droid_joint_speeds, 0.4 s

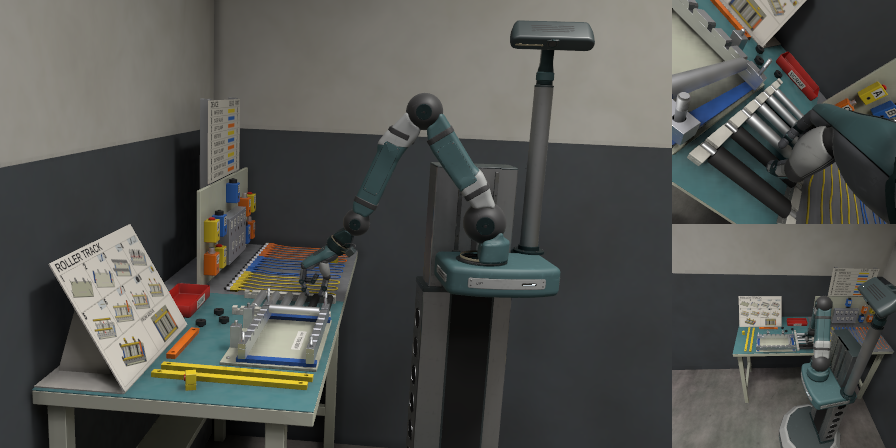R joints 103 26 132 -15 -5, -34 -451 55, -5 1 -100, -16 -99 0, 13, tips 15 27 125, 15 66 125, 7 43 74. Torso joints 645. Base. Camera 1882 -541 628, -98 7 -19, 7 100 4

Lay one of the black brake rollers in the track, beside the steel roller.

[0.00, 0.17, -0.02, -0.16, 0.00, 0.87, 0.000, 0.000, 0.000, 0.000, 0.000, 0.000, 0.000, 0.000, 0.000, 0.000, 0.000, 0.000, 0.000]
